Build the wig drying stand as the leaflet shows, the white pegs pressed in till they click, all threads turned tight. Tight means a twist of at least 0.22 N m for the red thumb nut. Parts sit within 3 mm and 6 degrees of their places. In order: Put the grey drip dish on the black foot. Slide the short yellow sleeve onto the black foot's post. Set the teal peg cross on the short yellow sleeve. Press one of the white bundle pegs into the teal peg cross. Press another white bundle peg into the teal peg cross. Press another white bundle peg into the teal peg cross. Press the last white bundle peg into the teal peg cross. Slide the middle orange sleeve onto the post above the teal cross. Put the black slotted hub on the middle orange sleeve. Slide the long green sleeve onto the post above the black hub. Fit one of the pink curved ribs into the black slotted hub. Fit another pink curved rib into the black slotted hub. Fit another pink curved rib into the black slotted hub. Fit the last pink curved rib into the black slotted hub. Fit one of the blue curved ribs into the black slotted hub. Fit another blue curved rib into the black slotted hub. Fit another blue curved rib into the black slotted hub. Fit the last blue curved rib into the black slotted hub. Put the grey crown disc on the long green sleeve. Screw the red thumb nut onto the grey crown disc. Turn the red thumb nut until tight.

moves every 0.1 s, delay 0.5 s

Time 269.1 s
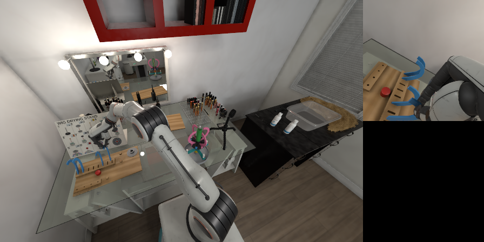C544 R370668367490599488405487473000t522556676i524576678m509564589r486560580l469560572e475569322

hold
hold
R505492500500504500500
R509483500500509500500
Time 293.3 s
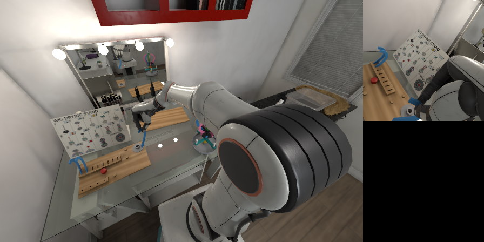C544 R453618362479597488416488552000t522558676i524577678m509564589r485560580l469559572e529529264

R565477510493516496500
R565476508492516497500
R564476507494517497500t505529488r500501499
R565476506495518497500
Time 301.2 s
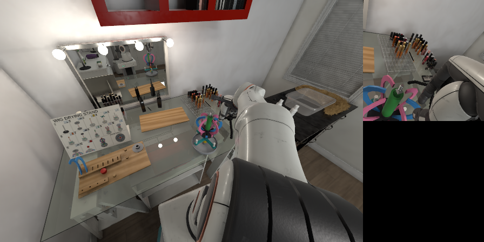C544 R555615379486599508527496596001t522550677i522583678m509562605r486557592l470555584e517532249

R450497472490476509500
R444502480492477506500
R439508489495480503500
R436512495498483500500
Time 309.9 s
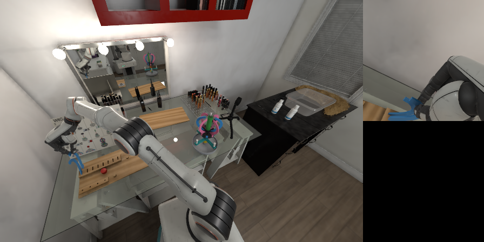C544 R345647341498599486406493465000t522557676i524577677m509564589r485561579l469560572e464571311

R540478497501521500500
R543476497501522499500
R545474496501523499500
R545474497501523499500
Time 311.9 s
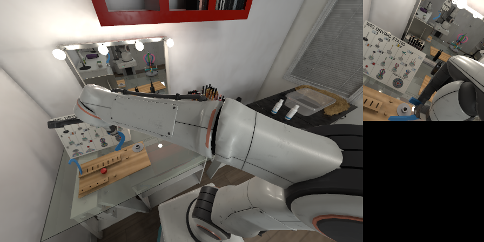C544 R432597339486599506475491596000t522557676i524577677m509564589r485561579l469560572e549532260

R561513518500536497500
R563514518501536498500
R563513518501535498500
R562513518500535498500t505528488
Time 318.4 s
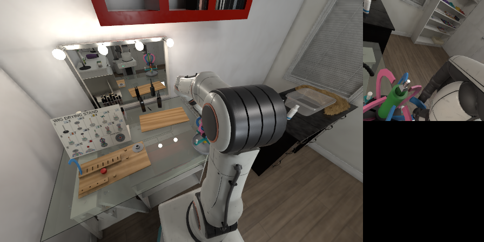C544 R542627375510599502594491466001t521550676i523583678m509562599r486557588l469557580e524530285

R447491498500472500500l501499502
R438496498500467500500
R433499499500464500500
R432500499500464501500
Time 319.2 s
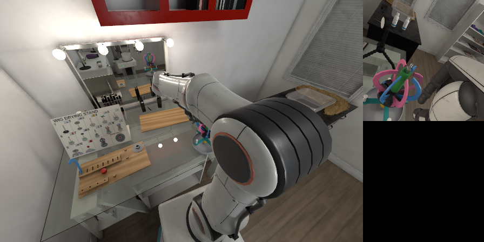C544 R514615372509599507598490517001t521550677i523583678m509562605r486557594l470556584e527529270

R432499499500463502500
R433499499500463502500
R433500499500463502500
R433504497500463503500
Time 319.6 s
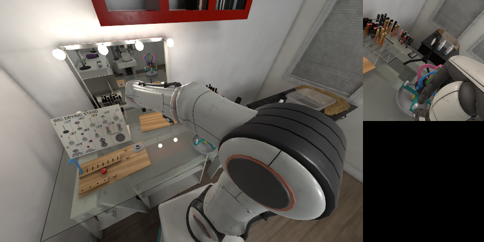C544 R484615372505599510575490565001t521550677i523583678m509562605r486557594l470556584e529529268

R434509493500464503500
R437513489500464503500
R438517486500465503500
R440520484500466503500
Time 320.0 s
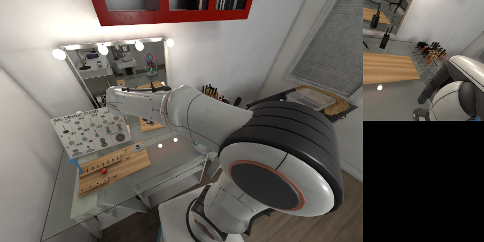C544 R453616372501600510529490595001t521550677i523583678m509562605r486557594l470556584e527529270

R443521484500467503500
R451518487500472503500
R461514490499478503500
R465513491499480502500
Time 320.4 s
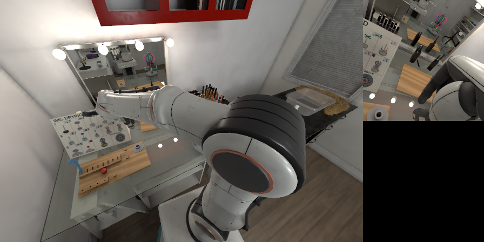C544 R424621367495600507475492596001t521550677i523583678m509562605r486557594l470556584e520529275

R465513491500480502500
R466513491499480503500
R467512491499481503500
R465513491499480503500
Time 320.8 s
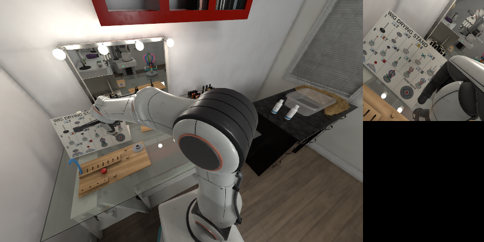C544 R401629360493600504435493575001t521550677i523583678m509562605r486557594l470556584e510531282

R461515489499478502500
R457516488499476502500
R454516487499475502500
R454516487499475502500
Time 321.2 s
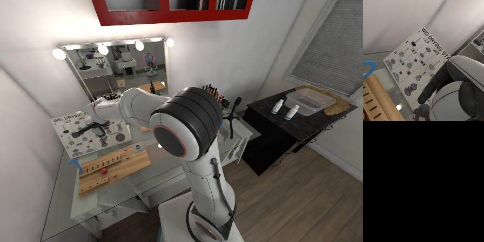C544 R385635356492600501415493552001t521550677i523583678m509562605r486557594l470556584e500535289

R455516488499475502500
R458516489499477502500
R464514491499481502500
R469512492499483502500
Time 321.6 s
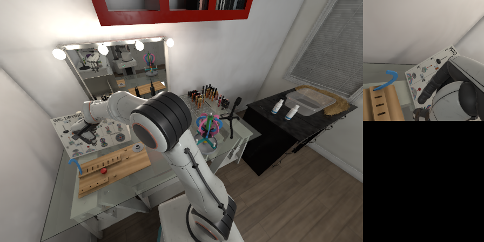C544 R367642350492600497402493520001t521550677i523583678m509562605r486557594l470556584e485545298

R474509493499486502500
R481508495499490501500
R490504498499494501500
hold
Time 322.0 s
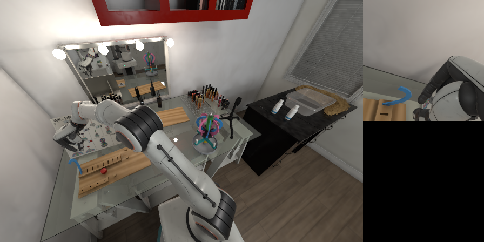C544 R348649344494600494402493483001t521550677i523583678m509562605r486557594l470556584e468564307

R501499500
hold
hold
R502500498
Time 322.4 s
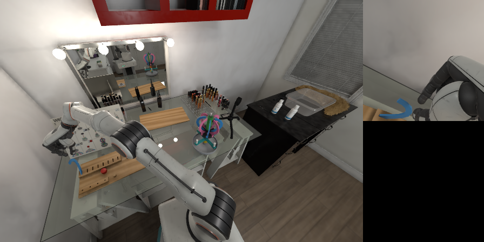C544 R337653341495600492407492464001t521550677i523583678m509562605r486557594l470556584e459580311

R503501496
R503504493
R504507491501500500500
R504509491
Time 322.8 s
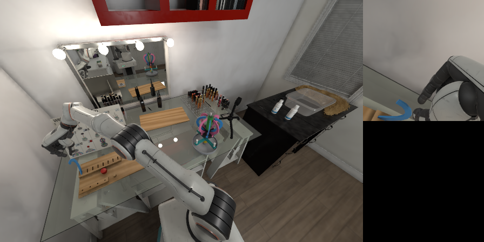C544 R337654341494599491407491464001t521550677i523583678m509562605r486557594l470556584e459581311

R504510493
R503511496
R502509498
R502506498
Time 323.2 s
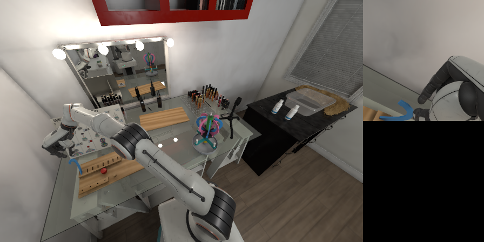C544 R337655339494599492407491464001t521550677i523583678m509562605r486557594l470556584e459577310

R501503499
hold
R501499500
R502499500t500501500i499499500
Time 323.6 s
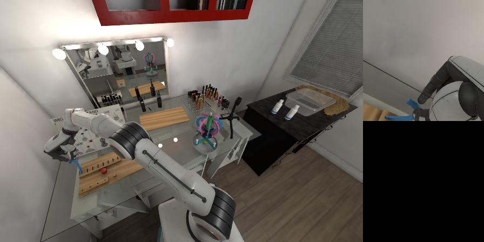C544 R338660337494600492407492464001t521550677i523583678m509562605r486557594l470556584e460576309

Rt500505500i500495500
hold
Rt500505500i501494500
Rt500505500i501494500
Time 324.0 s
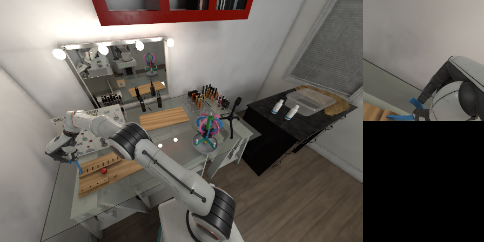C544 R338662337494600492407492464001t521550677i523583678m509562605r486557594l470556584e459577309

Rt501507498i501493498r500500499
Rt502518493i503482492m500500496r500500496l500500497
Rt503529487i505472486l501501496
Rt504530487i506471486m500500495r500500496
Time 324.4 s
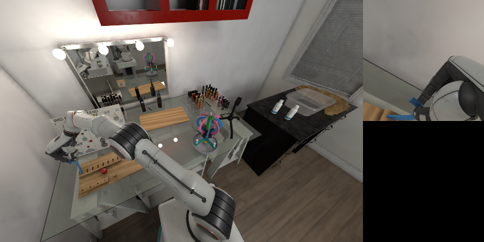C544 R338662337494600492407492464000t521554677i523579679m509562605r486557594l470556584e459577309

Rm500500495r500500496l501501496
Rr500500496
Ri506471487m500500496r500500496l500501497
R502497499m500500496r500501496l500501497
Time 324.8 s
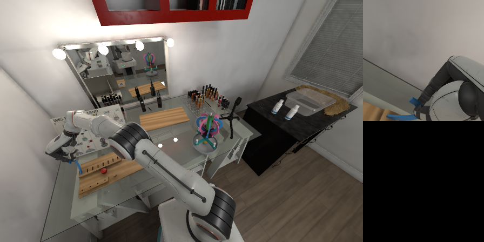C544 R338662337494600492407492464000t521557676i524577678m509562602r486557591l470556582e459577309

hold
Rm500500496r499501496l500501497
Rm500500496r499501496l500501497
hold
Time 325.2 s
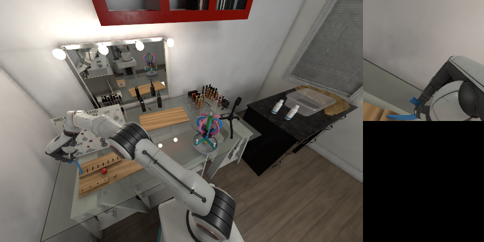C544 R338662337494600492407492464000t521557676i523576678m509562597r486557586l470557577e459577309

Rm500501497r500502498
R501496500
R501492500
R501485500r499502499
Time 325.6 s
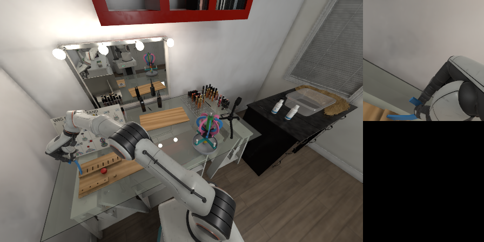C544 R339662337494600492407492464000t521557676i523576678m509563592r486558582l469559574e460576309

R501478500
R502473499
R502474499
R501478499
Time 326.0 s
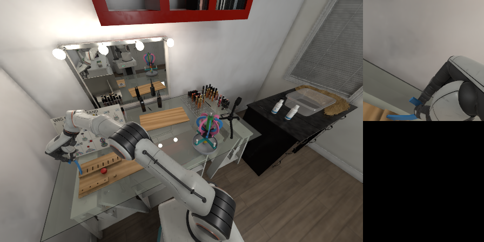C544 R339661337494600492407492464000t521557676i523576678m509564589r486560580l469559573e460576309

R501484500
hold
hold
R501499499
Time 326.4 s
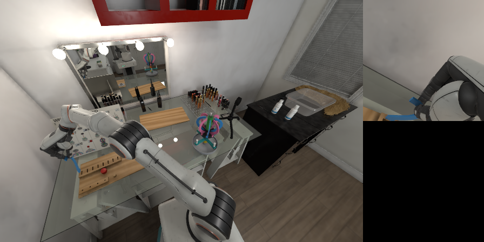C544 R339651337494600492407491464000t521557676i523576678m509564589r485561580l469559573e461573308

hold
hold
R508497503500501500500
R517496507500502500500
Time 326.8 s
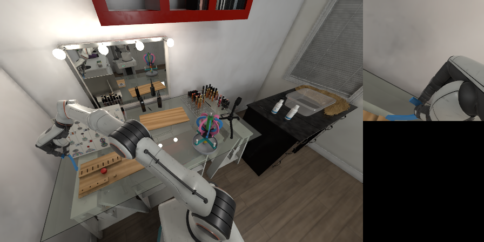C544 R338647337494600492407492464000t521557676i523576678m509564589r485561580l469559573e461573308

R530493514500503500500
R542492520500504500500
R553490526501505500500
R559489528501505500500
R561489529500505500500
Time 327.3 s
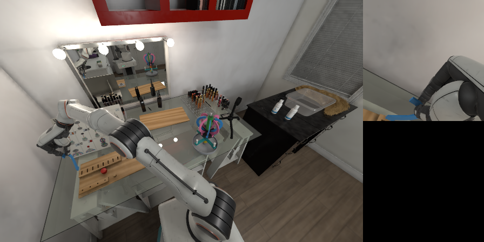C544 R342646339494600492407492465000t521557676i523576678m509564589r485561580l469559573e464570308

R563489530500506499500
R562489530500506498500
R561489530500505498500
R562490530500505499500
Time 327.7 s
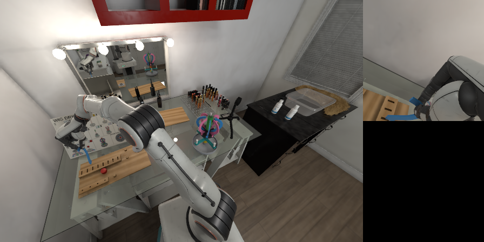C544 R363643350492600494404491472000t521557676i523576678m509564589r485561580l469559573e478554307

R562489530501506499500
R561489530501506498500
R561489530500506498500
R562490531500505498500
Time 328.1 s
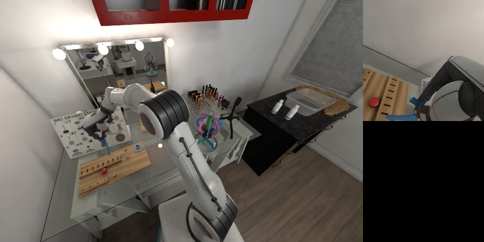C544 R389638363491599495402490481000t521557676i523576678m509564589r485561580l469559573e494544306

R563489530500505498500
R562489528500506499500
R563489527501506499500
R564489525501506498500
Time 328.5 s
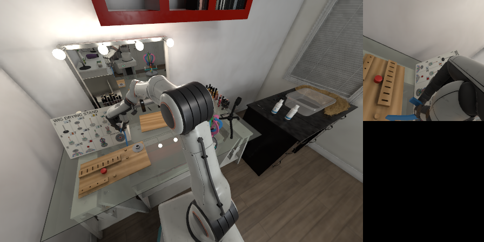C544 R415634377490599497401490491000t521557676i523576678m509564589r485561580l469559573e506538304

R565489524500506498500
R564489523500505498500
R565488523500505498500
R566488522500506499500
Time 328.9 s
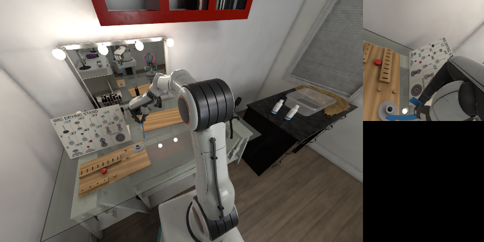C544 R442629390489599499401489499000t521557676i523576678m509564589r485561580l469559573e516536303

R565489522501506499500
R565489522501506498500
R565489523500506498500
R565489523500506499500
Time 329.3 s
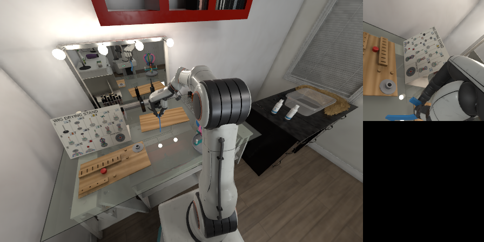C544 R470625400490599500401490508000t521557676i523576678m509564589r485561580l469559573e523535303

R565489522500505499500
R565489522500505498500
R564490521500506498500
R560491514501506499500
